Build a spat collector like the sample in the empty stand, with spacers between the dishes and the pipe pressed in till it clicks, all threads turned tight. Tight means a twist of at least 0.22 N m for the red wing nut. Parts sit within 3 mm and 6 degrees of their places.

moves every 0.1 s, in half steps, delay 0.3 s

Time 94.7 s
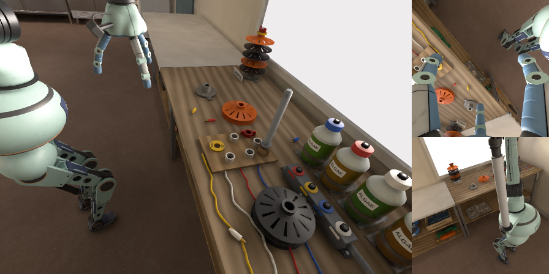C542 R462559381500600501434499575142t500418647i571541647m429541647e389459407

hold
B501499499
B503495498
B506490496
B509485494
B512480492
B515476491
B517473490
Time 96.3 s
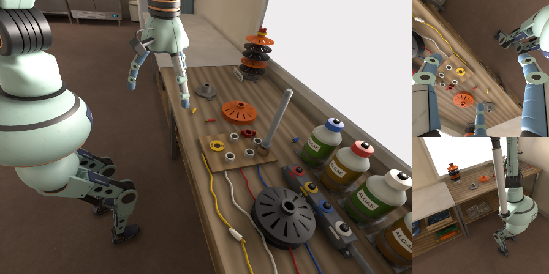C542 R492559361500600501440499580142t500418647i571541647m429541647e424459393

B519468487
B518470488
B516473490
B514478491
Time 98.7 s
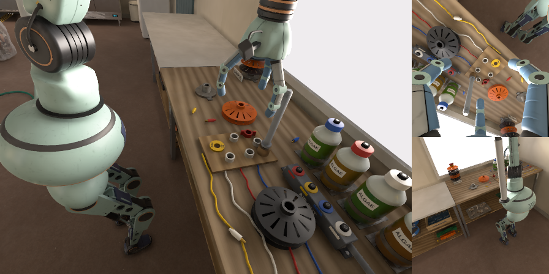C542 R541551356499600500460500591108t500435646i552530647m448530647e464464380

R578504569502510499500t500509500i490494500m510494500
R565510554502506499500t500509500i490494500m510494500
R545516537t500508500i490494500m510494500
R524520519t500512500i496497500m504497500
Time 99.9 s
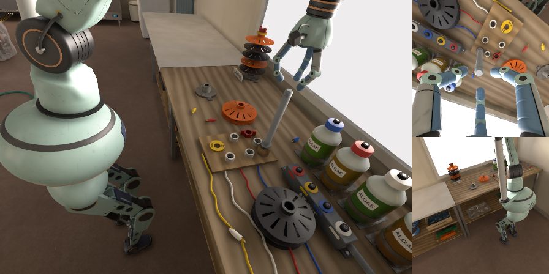C542 R569553380500600500472500596030t500471644i518510643m482510643e484477384

R503562500t500504499i495497498m505497498
R502568499t500502500i501500500m499500500
R500570500t500504499i494497498m506497498
R500568500t500500501i503502502m497502502
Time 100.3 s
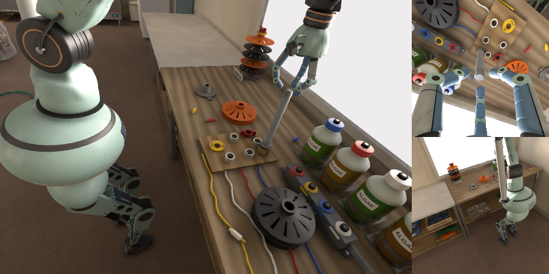C542 R570561380500600500472500596039t500471646i523513646m477513646e487480384

R500566500i503502501m497502501
R500552500
R500534500
R499518498
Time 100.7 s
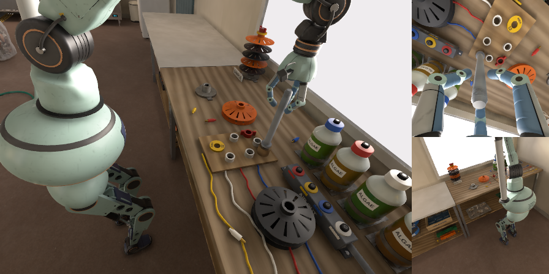C542 R570577380500600500472500596035t500473646i521512646m479512646e490484385

hold
R500500500
Rt500506500i495497500m505497500
Rt500512500i490494500m510494500
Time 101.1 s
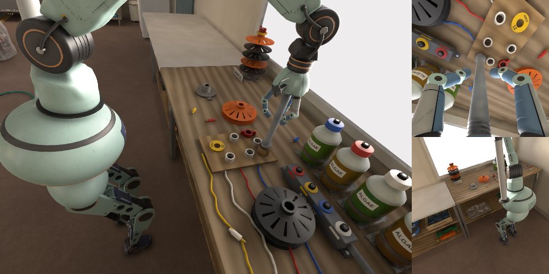C542 R570583380500600500472500596040t500472647i524514646m476514646e492485384

Rt500512500i490494500m510494500
Rt500502499i498499499m502499499
Rt500506497i493496496m507496496
Rt500511494i487493492m513492492
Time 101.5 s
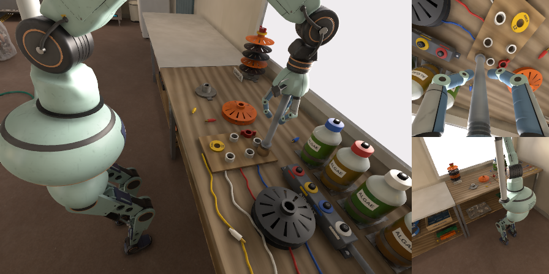C542 R570583380500600500472500596022t500482647i517510647m483510647e492485385

Rt500515493i483490490m518489490
Rt500511495i487493494m514491493
Rt500509497i491494496m511493495
hold
Rt500509496
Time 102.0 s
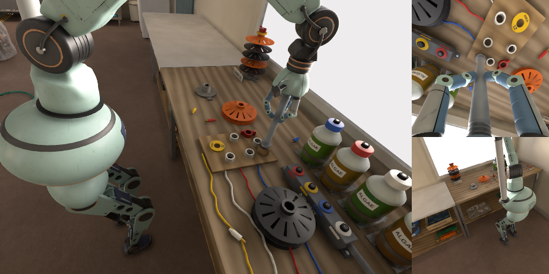C542 R570583380500600500472500596016t500484646i513508645m485509645e492485385

Ri490495495
hold
R500498500
R500482500
R500464500
R500444500
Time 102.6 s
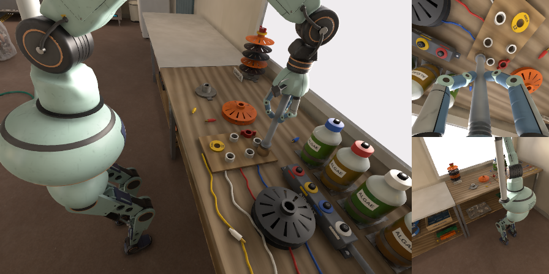C542 R570583380500600500472500596016t500484646i514508645m485509646e492485385

R500430503t500510495i489494494m512492493
R494426512t500511494i487493493m514491492
R486432525t500512494i486492492m516490491
R476442545t500513493i485491491m516489490
